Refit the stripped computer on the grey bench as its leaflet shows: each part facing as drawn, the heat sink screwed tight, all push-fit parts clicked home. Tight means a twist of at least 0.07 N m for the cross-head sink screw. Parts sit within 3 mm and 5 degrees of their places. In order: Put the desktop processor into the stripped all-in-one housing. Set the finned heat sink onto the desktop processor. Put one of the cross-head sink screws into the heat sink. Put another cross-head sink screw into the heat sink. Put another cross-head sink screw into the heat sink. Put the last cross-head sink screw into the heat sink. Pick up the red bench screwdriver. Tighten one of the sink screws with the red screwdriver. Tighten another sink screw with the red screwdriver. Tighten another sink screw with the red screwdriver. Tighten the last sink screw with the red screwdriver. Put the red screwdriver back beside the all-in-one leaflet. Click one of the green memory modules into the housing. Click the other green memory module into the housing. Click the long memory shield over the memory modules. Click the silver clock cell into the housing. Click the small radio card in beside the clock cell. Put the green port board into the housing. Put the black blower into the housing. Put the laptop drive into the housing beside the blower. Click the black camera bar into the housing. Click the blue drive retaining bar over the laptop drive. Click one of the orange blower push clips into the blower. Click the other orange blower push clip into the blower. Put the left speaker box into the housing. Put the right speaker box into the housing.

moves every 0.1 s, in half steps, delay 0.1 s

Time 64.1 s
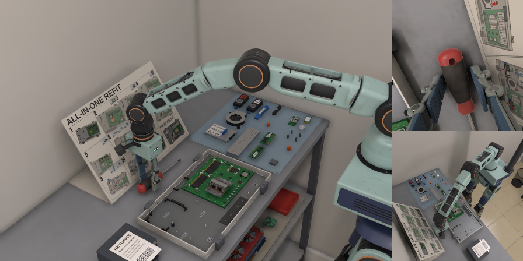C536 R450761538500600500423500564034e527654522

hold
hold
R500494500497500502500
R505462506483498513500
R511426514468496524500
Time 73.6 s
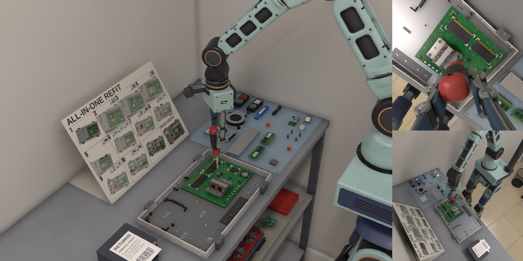C536 R505720539501600498487502599030e567593518

R502506499500614497500
R502506499500612497500
R502506499499614498500
R502506499499614498500
R502506499499616498500
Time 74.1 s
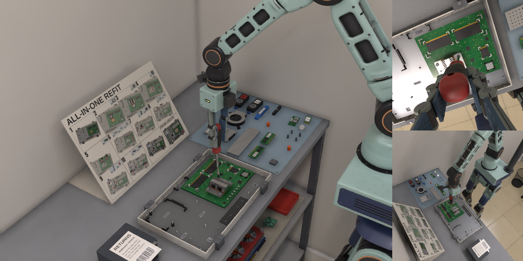C536 R505720539499600498581502559030e565593511

R500506497502614499500
R500506497502614499500
R502506499500614500500
R502506499500612500500
R499506498500612500500
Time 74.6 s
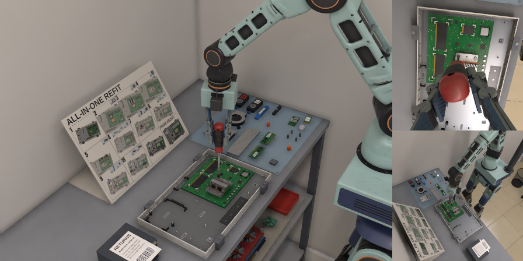C536 R506720539498600500590502457030e562593502

R499504498500614500500e480512457
R499504498500614500500
R499504498502614499500
R499504498503616500500
R500504500503616500500
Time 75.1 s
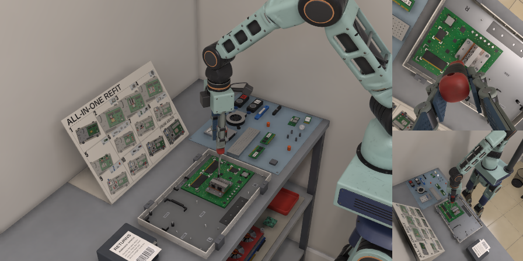C536 R506720538499600501506501400030e558597492

R500502500501606502500
R498494501502566499500
R498484501502516499500
R500486500501456502500
R502494499500410500500
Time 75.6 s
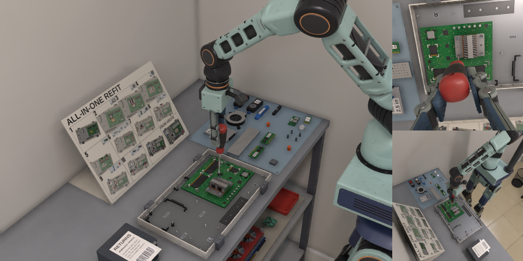C536 R506718538500600502470502405030e557597488

R500500500500390500500
R498500501500388500500
R500498500497388500500
R500500500497388500500
R500500500498388501500
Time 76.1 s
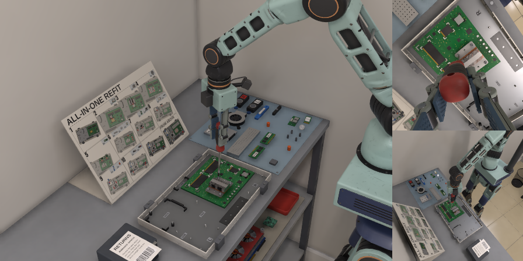C536 R506718538498600500568501427030e562594498

R500500500500386500500
R501498502500388500500
R500500500500390500500
R500500500500390500500
R500500500500388500500
